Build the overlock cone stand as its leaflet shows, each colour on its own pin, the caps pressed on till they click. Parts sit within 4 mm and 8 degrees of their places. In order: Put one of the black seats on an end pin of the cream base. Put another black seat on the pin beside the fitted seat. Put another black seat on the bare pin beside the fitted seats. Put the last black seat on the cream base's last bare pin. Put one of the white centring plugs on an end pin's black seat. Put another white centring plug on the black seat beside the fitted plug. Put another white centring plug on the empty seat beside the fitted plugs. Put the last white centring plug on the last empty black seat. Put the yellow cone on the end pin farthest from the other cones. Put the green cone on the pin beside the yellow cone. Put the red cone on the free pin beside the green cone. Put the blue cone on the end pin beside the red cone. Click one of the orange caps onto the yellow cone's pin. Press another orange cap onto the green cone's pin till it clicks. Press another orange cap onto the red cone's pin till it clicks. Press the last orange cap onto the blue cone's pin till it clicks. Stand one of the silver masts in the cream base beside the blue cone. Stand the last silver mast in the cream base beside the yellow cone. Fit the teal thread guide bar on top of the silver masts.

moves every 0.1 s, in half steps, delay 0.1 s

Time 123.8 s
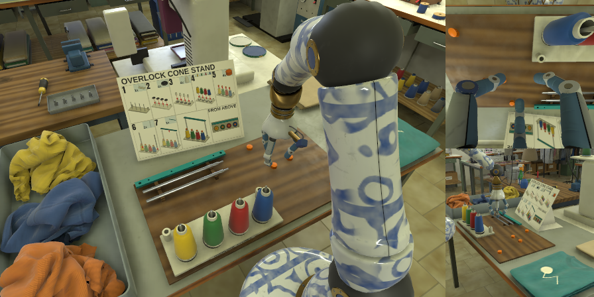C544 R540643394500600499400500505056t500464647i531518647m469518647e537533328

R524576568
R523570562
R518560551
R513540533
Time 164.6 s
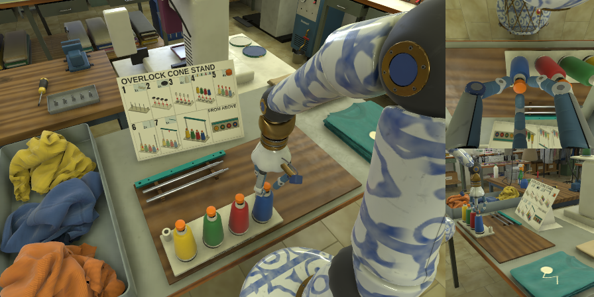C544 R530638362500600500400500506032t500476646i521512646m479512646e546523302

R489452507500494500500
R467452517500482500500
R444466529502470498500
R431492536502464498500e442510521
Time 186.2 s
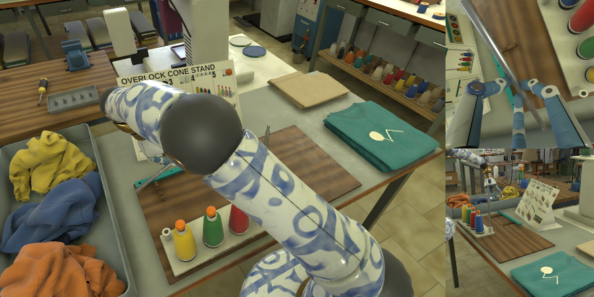C544 R467636384535591525464537415023t500476647i509505648m478510647e495551311

R492462452519492466500
R492470451519492466500
R490478453519490466500e471526440
R492488452519490468500
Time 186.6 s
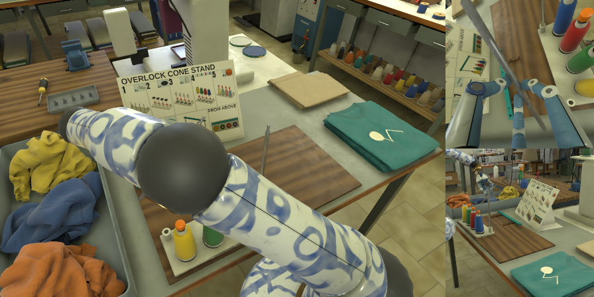C544 R466627374552576540480556420023t500476647i509505648m478510647e491553299

R492494452522492470500
R494500454524492470500
R492502454524490470500
R492502454522490470500
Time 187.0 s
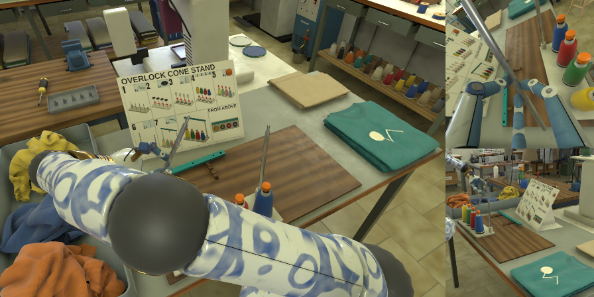C544 R465625365563555554499571429023t500476647i509505648m478510647e485559286

R494502452524490472500
R494504452524490472500
R494504454524492472500
R494504454526492474500
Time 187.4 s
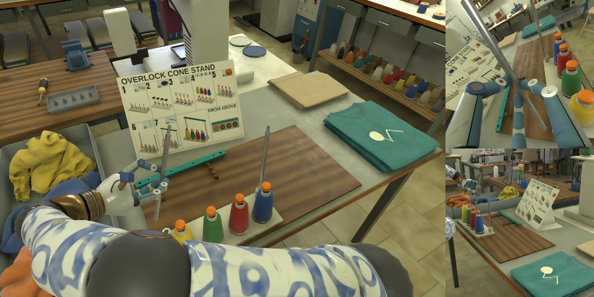C544 R463625355567531567520580443023t500476647i509505648m478510647e482567275

R496502456526492476500
R497502462522492478500e494546456
R498502470517494483500e495540464
R499502484509496489500
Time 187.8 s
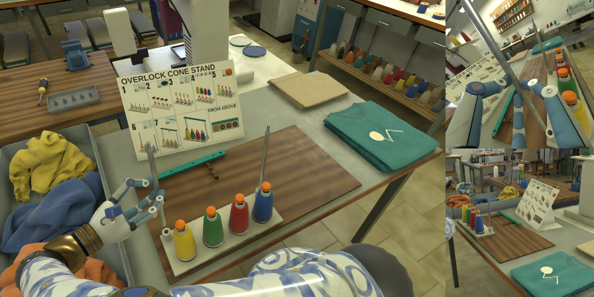C544 R462625346566506575537584460023t500476647i509505648m478510647e480577265

hold
hold
hold
R500510498498502502500
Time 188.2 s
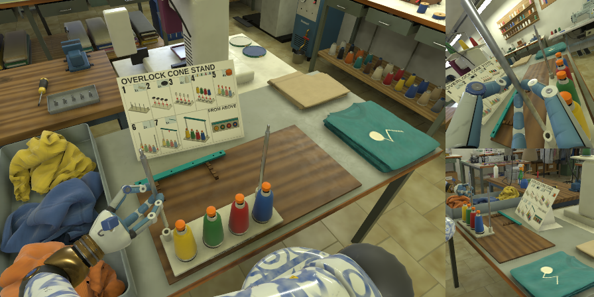C544 R462625344565500576542583464023t500476647i509505648m478510647e480580262

R498520496498500504500
R498518498
R500512498
R502512500
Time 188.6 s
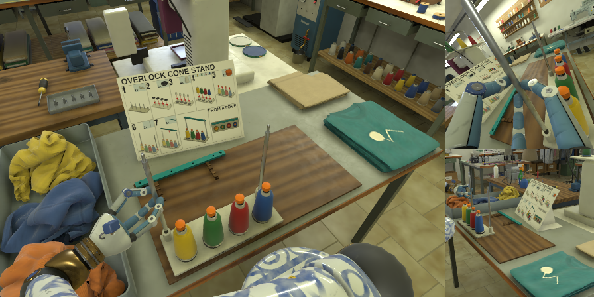C544 R462628344565501576541584464023t500476647i509505648m478510647e479582263

R500514500
R500514500
R500512500
R502508500
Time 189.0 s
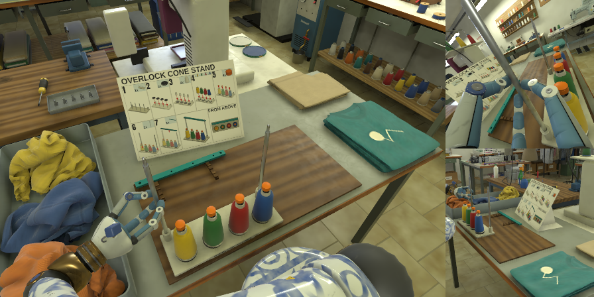C544 R462631343565501576541584464023t500476647i509505648m478510647e478583263

hold
hold
hold
R500510502
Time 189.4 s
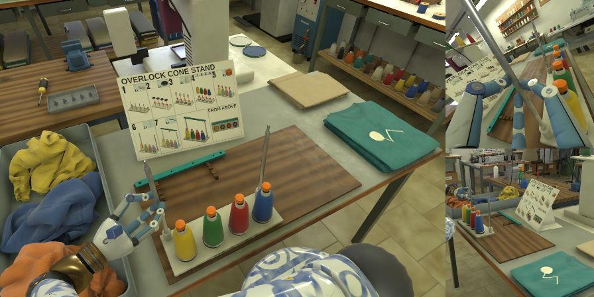C544 R462633343565501576541584464023t500476647i509505648m478510647e478584263

R500524500
R500528500
R500524500
R500520500
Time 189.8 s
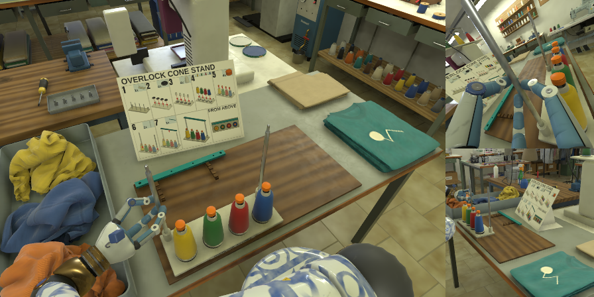C544 R462637343565501576541584464023t500476647i509505648m478510647e477587263

R500514500
R500508500
hold
hold
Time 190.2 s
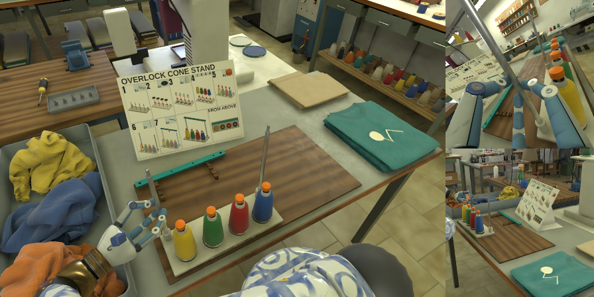C544 R462640343565501576541584464023t500475647i509505648m478509647e477589264

hold
Rt500501500i495497498m502501500
Rt500501500i499500500m500501500
Rt500499500i501501500m499501500
Rt500498500i501501499m498501500
Rt500497500i501501499m498502500
Rt500497500i502501500m497502500
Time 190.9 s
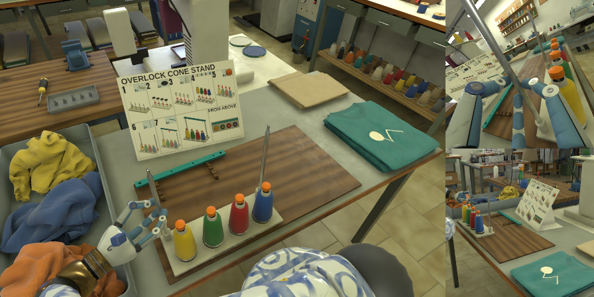C544 R462640343565501576541584464027t500474647i511506648m476510647e477589264

Rt500492500i510506500m494505500
Rt500488499i518511499m491508499
Rt500488499i520512499m491508499
Rt500494499m495505499
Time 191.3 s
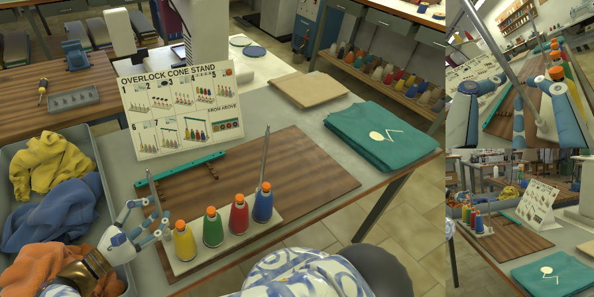C544 R462640343565501576541584464048t500464647i522513647m470516647e477589264

Rt500499500m499502500
Rt500502500
hold
R498500500
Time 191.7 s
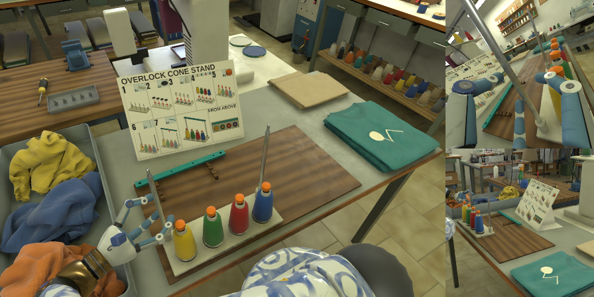C544 R462640343565501576541584464061t500461646i533519647m467519647e477589264

R485498489498500500500
R467498471498502502500
R449498468493504507500
R437496487485506513500
